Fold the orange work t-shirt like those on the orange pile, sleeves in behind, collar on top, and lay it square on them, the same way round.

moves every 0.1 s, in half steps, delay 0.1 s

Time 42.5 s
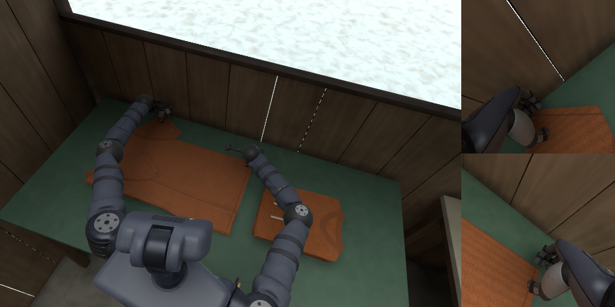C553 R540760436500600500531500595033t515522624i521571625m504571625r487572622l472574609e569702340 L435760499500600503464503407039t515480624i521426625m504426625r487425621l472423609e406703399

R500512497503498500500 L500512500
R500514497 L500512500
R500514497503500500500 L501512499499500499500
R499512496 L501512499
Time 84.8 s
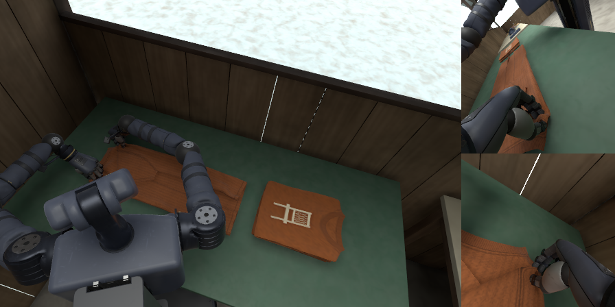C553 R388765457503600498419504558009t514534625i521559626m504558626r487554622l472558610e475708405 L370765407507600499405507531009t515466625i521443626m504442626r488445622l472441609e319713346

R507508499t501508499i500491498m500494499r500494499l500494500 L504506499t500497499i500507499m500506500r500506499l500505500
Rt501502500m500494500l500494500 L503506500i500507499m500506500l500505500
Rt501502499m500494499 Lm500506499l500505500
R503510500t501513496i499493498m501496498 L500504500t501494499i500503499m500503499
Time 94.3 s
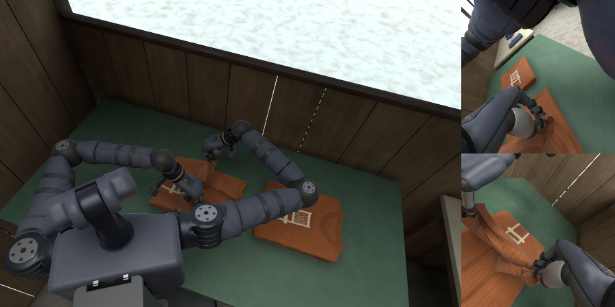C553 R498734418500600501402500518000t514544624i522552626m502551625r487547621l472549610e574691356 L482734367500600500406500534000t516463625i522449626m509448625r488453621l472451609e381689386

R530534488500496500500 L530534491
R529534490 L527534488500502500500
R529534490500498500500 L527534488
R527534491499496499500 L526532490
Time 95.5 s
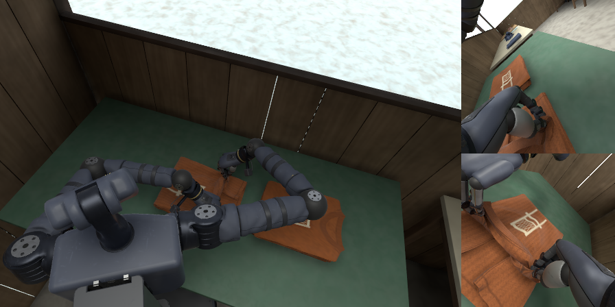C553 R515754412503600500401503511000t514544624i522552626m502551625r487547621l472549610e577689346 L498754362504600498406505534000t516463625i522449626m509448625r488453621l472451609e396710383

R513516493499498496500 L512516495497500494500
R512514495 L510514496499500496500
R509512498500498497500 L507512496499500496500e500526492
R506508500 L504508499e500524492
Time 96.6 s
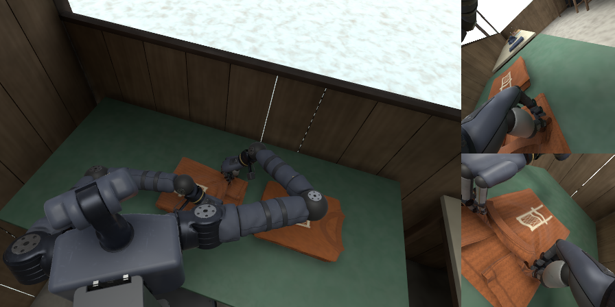C553 R519759410507600500401507510000t514544624i522552626m502551625r487547621l472549610e577689345 L502759360509599496407510534000t516463625i522449626m509448625r488453621l472451609e397718381

R500500506 L500500506 B498500500
R498500507 L497500508 B496500500
R497500511 L497500511 B494500500
R497500514 L497500514 B492500500
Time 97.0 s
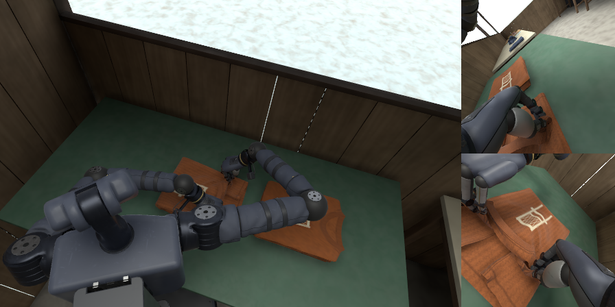C553 R519759411507600500401507510000t514544624i522552626m502551625r487547621l472549610e577689345 L501759361510599496407510534000t516463625i522449626m509448625r488453621l472451609e397718380

R496500517 L496500517 B491500500
R496500520 L496500520 B490500500
R495500524 L495500524 B488500500
R495500527 L493500525 B487500500
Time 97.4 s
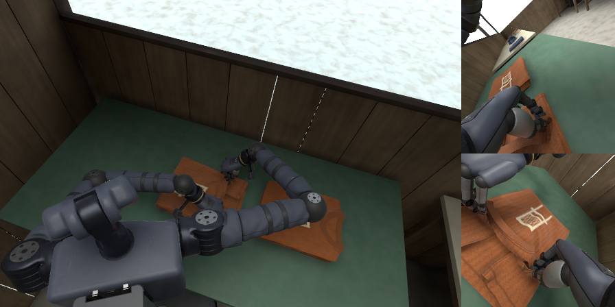C553 R519759411507600500401507510000t514544624i522552626m502551625r487547621l472549610e577691345 L502759361509599496407510534000t516463625i522449626m509448625r488453621l472451609e396718376

R495500527 L495500527 B486500500
R493500528 L495500527 B485500500
R495502530 L493502531 B485500500
R493500531 L493500531 B484500499
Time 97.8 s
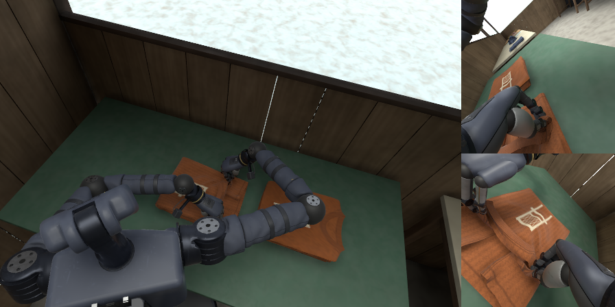C553 R518759411507600500401507510000t514544624i522552626m502551625r487547621l472549610e577694344 L502759360510599496407510534000t516463625i522449626m509448625r488453621l472451609e396718370

R493500531 L492500532 B484500499
R493500531 L493500531 B484500500
R493500531 L493500531 B484500500
R493502534 L494500532 B484500500
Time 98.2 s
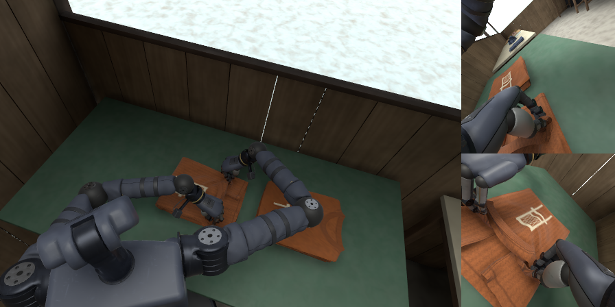C553 R519759411507600500401507510000t514544624i522552626m502551625r487547621l472549610e576696343 L502759360510599496407510534000t516463625i522449626m509448625r488453621l472451609e397718364

R493500531 L493500531 B484500500
R493500528e486504526 L495500530 B485500500
R495500527e486500526 L493502528 B486500500
R495500527 L495500524 B487500500
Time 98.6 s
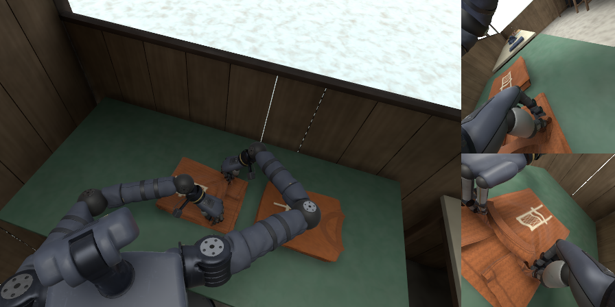C553 R519759410507600500401507510000t514544624i522552626m502551625r487547621l472549610e574698342 L502759361509599496407510534000t516463625i522449626m509448625r488453621l472451609e398718357

R495502524 L495500524 B487500500
R496500522 L496500522 B489500500
R496500520 L495500518 B490500500
R496500517 L495500515 B492500500
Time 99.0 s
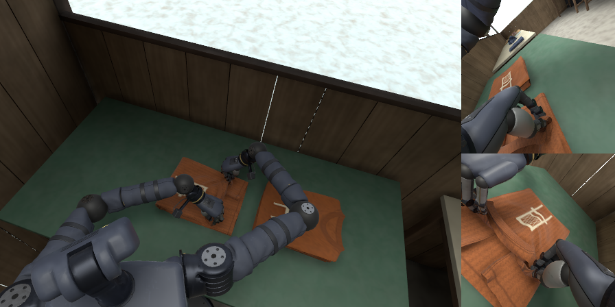C553 R519759411507600500401507510000t514544624i522552626m502551625r487547621l472549610e573699341 L502759360510599496407510534000t516463625i522449626m509448625r488453621l472451609e400718352

R498502513 L497502514 B493500500
R497500508 L500500508 B495500500
R498500504 L500500506e500492503
R500500503 B499500500
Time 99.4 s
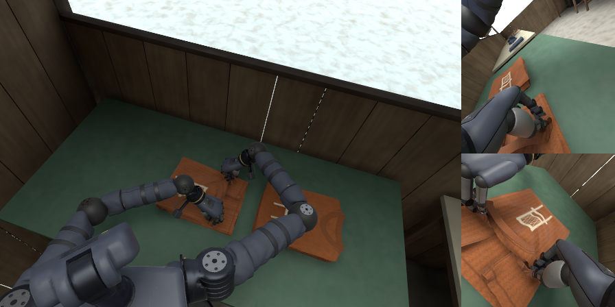C553 R519759410507600500401507510000t514544624i522552626m502551625r487547621l472549610e572700341 L502759360509599496407510535000t516463625i522449626m509448625r488453621l472451609e401718349

R500502503
hold
hold
hold
R500500500
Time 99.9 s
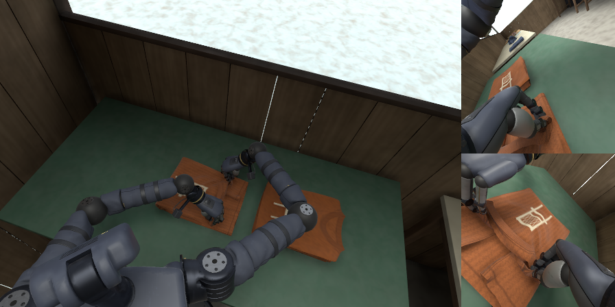C553 R519759411507600500401507510000t514544624i522552626m502551625r487547621l472549610e572700341 L502759360509599496407510534000t516463625i522449626m509448625r488453621l472451609e401717349

hold
R500502500500502500500 L501502499e500492503
R501506499 L501506499e500492503
R501510499500504500500 L503508497e500492503
R501510499500504500500 L503508497e500492503
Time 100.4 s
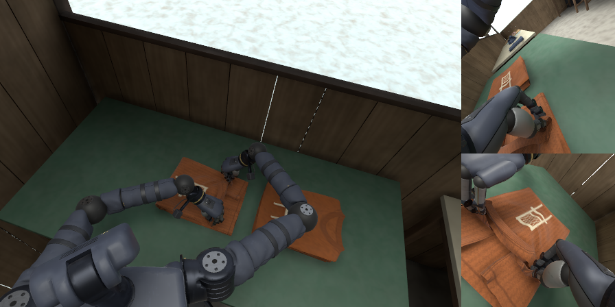C553 R519759410507600500401507511000t514544624i522552626m502551625r487547621l472549610e572700340 L502760360509599496407510534000t516463625i522449626m509448625r488453621l472451609e401716349

R503510500500504500500 L501508499
L501506499
R500504500499502499500 L501504499500498500500
R500504500
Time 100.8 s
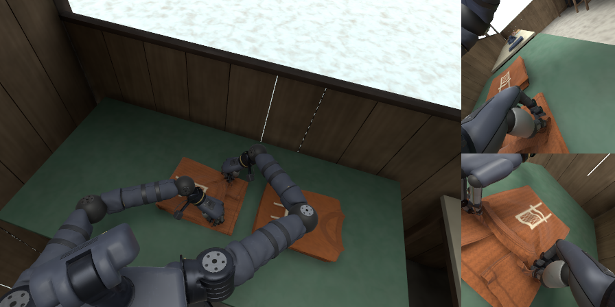C553 R519761410507600500401507514000t514544624i522552626m502551625r487547621l472549610e572700340 L502761360510599496407510534000t516463625i522449626m509448625r488453621l472451609e401715350

hold
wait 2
R504502499t508540475i497474487m503488494r500501501l500501500 L501502499t506457475i496525487m496513493r500499500l500499500
R507502499t505523487i498488494m502498497r499509502l499505500 L504502499499500499500t503473487i498511494m496503496r499491501l498493501
R507502499t502493499i499509500m501513500r498522502l499521501 L506502497t500501498i499490500m497489500r499479502l498483501
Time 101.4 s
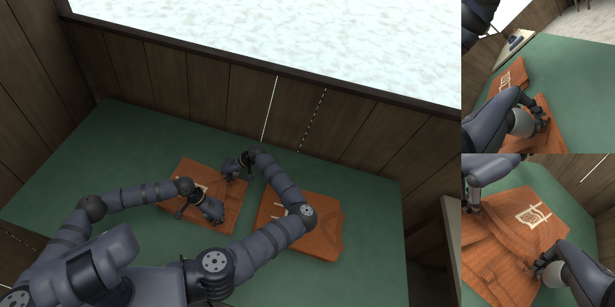C553 R519761410507600499401507514000t514544624i522552626m502551625r487547621l472549610e572700340 L502761360509599497406510534000t516463625i522449626m508448625r488453621l472451609e401715350

R507502499499502499500t501476501i499520501m501522501r499522500l499524500 L506502497t500517500i499481500m498481500r499477500l500477500
R507502499t502473501i499522499m501520500r501515499l501517500 L507502499500500497500t500521501i499479499m498483500r501484500
R504502499t501478501i500520498m501516500r502509498l501508499 Lt500521500i500483498m499487500r501490499l501490499
R504500499500502500500t500492500i500514497m501510499r501506499l502505499 L504500499t500515499i500493499m499495500l501494500
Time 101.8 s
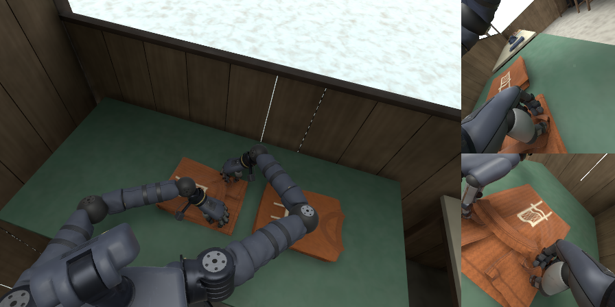C553 R521761410508600499401508515028t515526624i521568626m504570626r486569622l471571610e572700339 L504761359511599496407511534028t515474624i521432626m505431625r487430622l471429610e402716349

R504500499t500499500i500509498l501504499 L504500499i500499500
R504502499t500502500 L506502497499502499500i500502501l501498500
R506502500499500499500i500502500m501500500 L506502497t500502500
R506500500500502497500i500500501m500498500 L504500499t500500501
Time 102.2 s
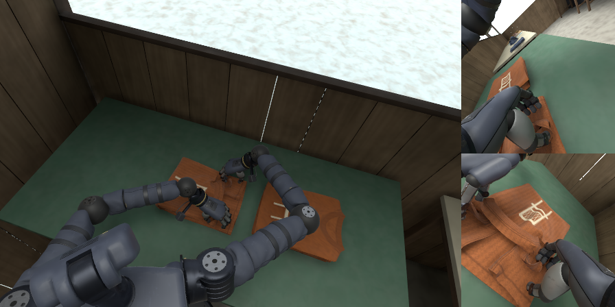C553 R522761410508600499402508516046t515519624i521580623m505580624r487575621l472576609e573700338 L505761359511599496407512534047t515487623i521425625m504426625r488425622l472423610e403716349

R504500499i500498501 L504500499t500498501
R507502499i500497502m499496501 L504502499500500497500t500496501
R507502499499500499500i500497502m499496501 L506502497t500495501
R506502500499502499500i500497501m499496500 L504502499t500494501
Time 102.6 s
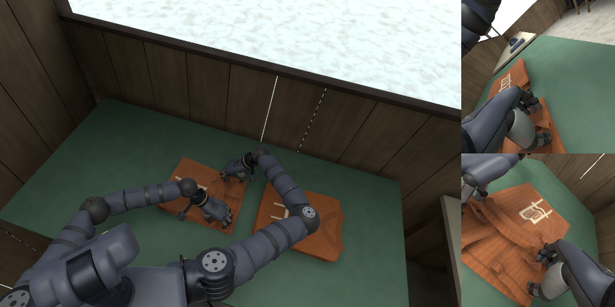C553 R523761410509600499402509516044t515520624i521579624m504578625r487575621l472576609e573700338 L506761359512599496407513534046t515487624i521426626m504426625r488425622l472423609e403717349

R506500500i500497500m500496500 L506500500499500499500t500495500
Ri500497500 L504502499t500495500
hold
R500502500 Lt500496500
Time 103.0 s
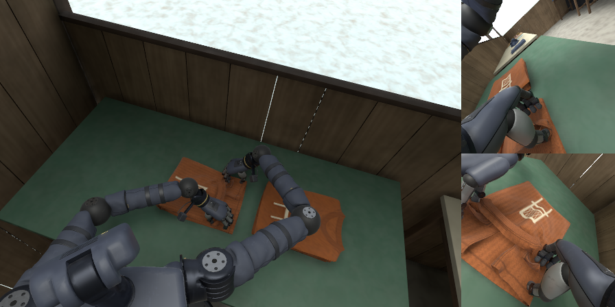C553 R524761409509600498402510517040t515520624i521575625m504574625r487575621l472576609e573700338 L507761358513599495407514534041t515482625i521426626m504426625r488425622l472423609e404717349

L500500500
hold
Lt501498499
Lt501499499
hold
Ri499500500 Lt501501500
hold
Rm500501500
Lt500501500
hold
Lt500502501
Ri501500500m500500501
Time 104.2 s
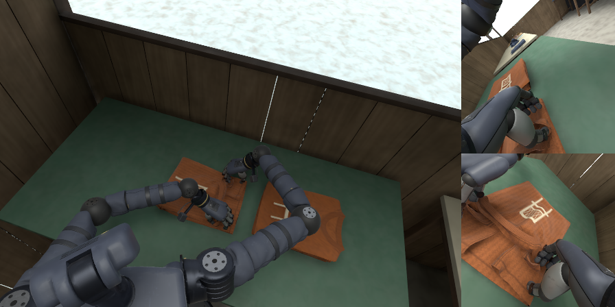C553 R524761409509600498402510517039t515520624i521574626m504574625r487575621l472576609e573700338 L507761358513599495407514534039t515480625i521426626m504426625r488425622l472423609e404717348

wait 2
Rm500501500
R499500501 L499500501t500501500 B500500499
R496500501 L497500503500498500500 B500500497
R494502503 B500500495
R493502504499498499500 L494502503 B500500492
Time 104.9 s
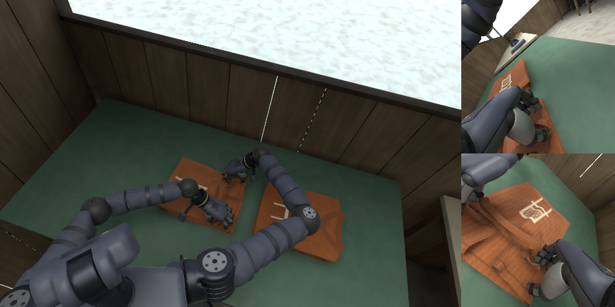C553 R524761409509600498402510518039t515520624i521574626m504574625r487575621l472576609e574700338 L507761358513599495407514534040t515480625i521426626m504426625r488425622l472423609e404717349

R491500505 L493502504500498500500 B500500489
R487500507500496500500i499500499 L491500505t500500499 B500500487
R481502509 L490500507500496500500 B500500486
R475502512500496500500 L486500508500494500500 B500500484
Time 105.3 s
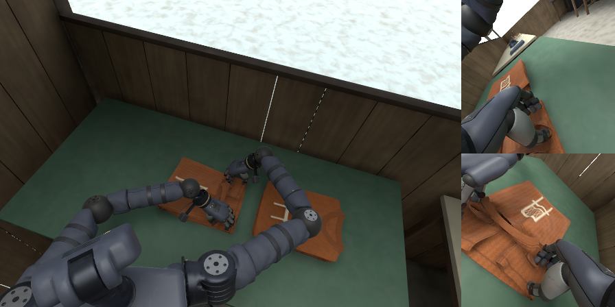C553 R527761408510600498402510519039t515520624i521573625m504575626r487575621l472576609e574700336 L508761357513599495408514536041t515482624i521426626m504426625r488425622l472423609e405717350

R473500514500494500500i500501500m500499500 L483502511500494500500 B500500482
R470500514500494500500 L480500510500494500500 B500500481
R467500517500494500500 L478500512500494500500t500498500 B500500480
R464500520501492499500 L477500513500494500500 B500500478
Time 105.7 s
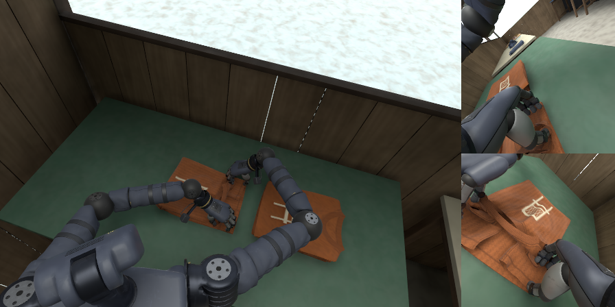C553 R528762407509600497403510520039t515520624i521574625m504574626r487575621l472576609e575702334 L510761357513599495408514537041t515482624i521426626m504426625r488425622l472423609e405717353

R461500520501492499500 L475500515499492499500t501498501 B500500477
R460500521500492500500 L474500516499492499500 B500500477
R457500521500492500500 L472502517500492500500e469494504 B500500477
R455500522500490500500m500500499 L472502517500490500500 B500500477
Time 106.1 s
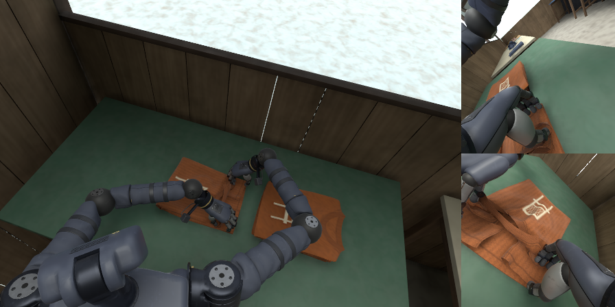C553 R530761407510599498403510521039t515520624i521574625m504574626r487575621l472576609e575704333 L510761356513599494409514538040t515481625i521426626m504426625r488425622l472423609e405717357

R455500522500490500500 L471500516500490500500t500499500 B500500476
R455500525500492500500e472500537 L471500516500492500500 B500500477
R457500524500492500500 L471500519500492500500 B500500477
R455500522500492500500 L471500519500490500500 B500500479
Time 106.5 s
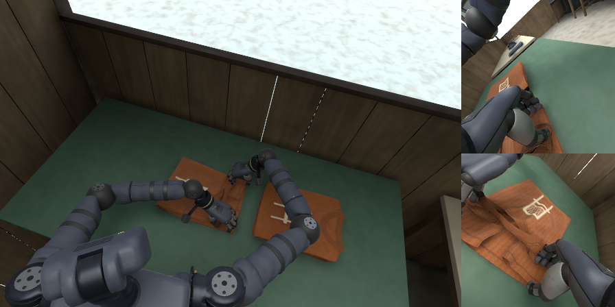C553 R530761407510599497403510521039t515520624i521574625m504574625r487575621l472576609e573705332 L511761356513599495409514538040t515481625i521426626m504426625r488425622l472423609e405716362

R455500522500492500500i500500501m500500501 L472500517500492500500t500499499 B500500479
R457498521500490500500 L474502516500492500500 B500500481
R461500520500492500500 L474502516500492500500 B500500482
R461500520500492500500 L475500515500492500500 B500500484
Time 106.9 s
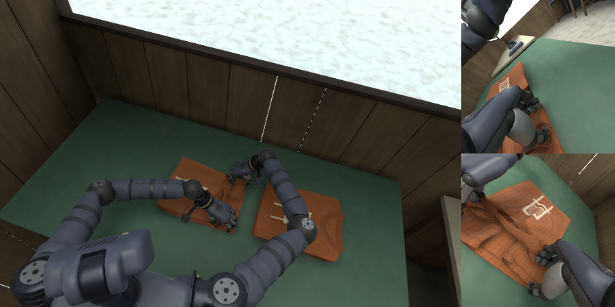C553 R529761407510599497403510520039t515520624i521574626m504574625r487575621l472576609e571706332 L510762356513599495408514537039t515480624i521426626m504426625r488425622l472423609e404716366

R465500518500492500500 L478500512500494500500t499500500 B500500486
R468500516501494499500 L480500513500494500500 B500500488
R473500514501496499500 L481500512500494500500 B500500490
R475500512500496500500 L484500509500494500500e481492503 B500500492
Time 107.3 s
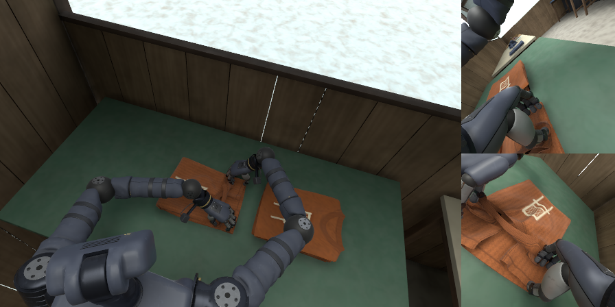C553 R528761408510599498403511520039t515520624i521574626m504574625r487575621l472576609e569706332 L509761357513599495408514536038t515479624i521426626m504426625r488425622l472423609e403716368

R480500510500496500500m500501500 L487500507t500501501 B500500495
R484500509501496501500 L490500507500498500500 B500500497
R486500508 L491502505500498500500t500502501
R488500505500498500500 L493502504500498500500
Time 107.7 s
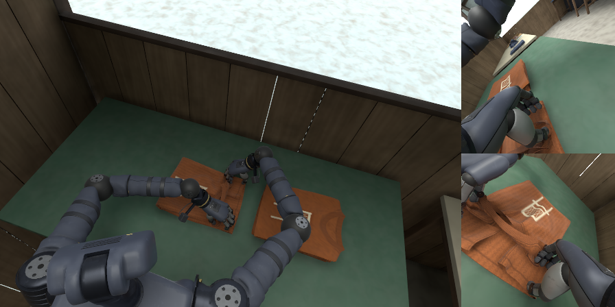C553 R526761409510600498402510518039t515520624i521574626m504574625r487575621l472576609e567707333 L508761358513599495408514535038t515479625i521426626m504426625r488425622l472423609e401715370

R493500504 L494500503
R496500501 L496500501t500502500
hold
hold
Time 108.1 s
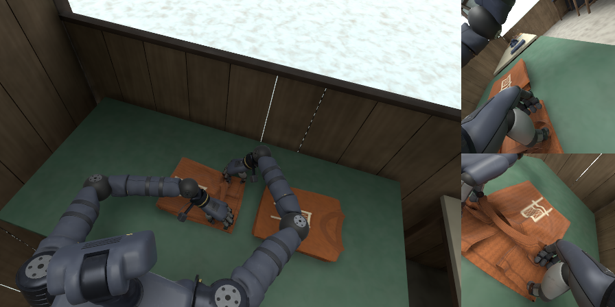C553 R525762409510599498402510518039t515520624i521574626m504574625r487575621l472576609e566707334 L507761358513599495407514535039t515480625i521426626m504426625r488425622l472423609e400715370

Rm500502500 L500500500
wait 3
R501498499 L501498499
hold
R503498500m500500501 L504498499t500502499
R504498499500502497500 L504498499499498499500
